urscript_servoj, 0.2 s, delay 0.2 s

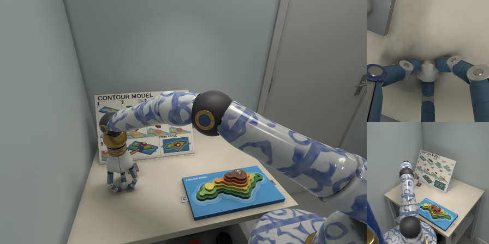R joints -46 65 5 50 -5 65 -136, 478 472 15, 0 0 -100, -99 -11 0, 24, tips 0 -19 146, 17 10 146, -18 10 146. Torso joints 519. Base. Camera -49 376 529, 86 -21 -46, -23 -97 1
servoj([-0.8085, 1.1360, 0.0881, 0.8674, -0.0862, 1.1381, -2.3711])
rq_move(212)
set_thumb([0.000, -0.019, 0.146])
set_index([0.017, 0.010, 0.146])
set_middle([-0.018, 0.010, 0.146])
set_torso([0.519])
set_base([0.000, 0.000, 0.0000])

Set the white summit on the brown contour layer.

servoj([-0.7957, 1.0592, 0.0918, 0.9425, -0.0863, 1.1400, -2.3674])
rq_move(239)
set_thumb([0.000, -0.008, 0.141])
set_index([0.002, 0.002, 0.139])
set_middle([-0.002, 0.002, 0.138])
set_base([0.000, 0.000, 0.0003])
